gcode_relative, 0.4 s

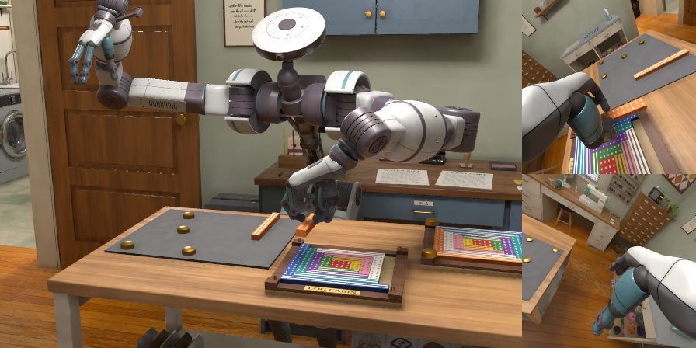R 632 -406 1258, 0 0 -100, 100 0 0, 119, tips 21 -14 152, 30 130 154, 6 130 155. L 819 357 958, -2 -5 -100, -28 96 -5, 6, tips 24 -38 134, 27 -74 136, 9 -55 79. Base. Camera 2043 883 1383, -86 -45 -23, -46 89 -1

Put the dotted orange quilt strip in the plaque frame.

T2 G91 G1 X5.8 Y95.8 Z-7.9 A-0.1 B0.6 C-0.6 S0.0
